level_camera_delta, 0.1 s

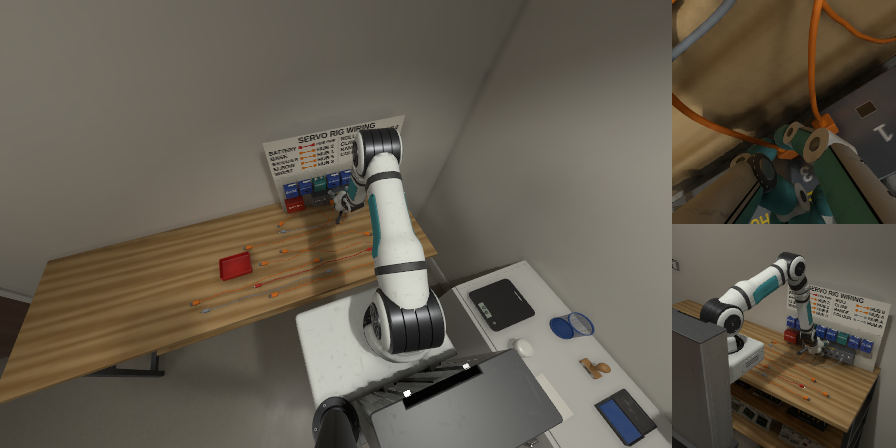R 18 898 749, -22 75 62, -25 -66 71, 38, tips 0 28 100, 6 -7 148, 16 22 108, -15 20 107, -11 -7 148. Camera 950, 0 83 56, 100 0 0

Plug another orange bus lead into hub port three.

R501501499500500500501t500500500i505495502m500500500r500500500l495496500
